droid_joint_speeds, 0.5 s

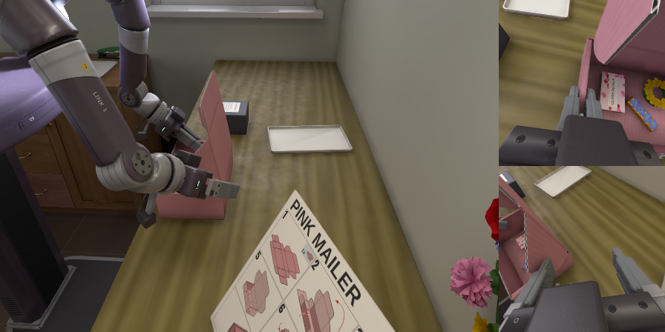R joints 21 51 13 93 -96 -51 27, 557 -194 948, 45 65 -61, 85 -53 6, 91. L joints -17 46 34 113 15 -58 4, 457 116 849, 71 1 -70, 1 -100 0, 13. Torso joints 753. Base. Camera 669 -759 1383, -6 82 -57, 100 6 -1

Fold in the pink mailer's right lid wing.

[-0.25, 0.27, -0.15, -0.39, -0.54, -0.38, 0.03, 0.02, 0.00, 0.00, 0.00, 0.00, 0.00, 0.00, 0.00, 1.00, 0.000, 0.000, 0.000, 0.000]
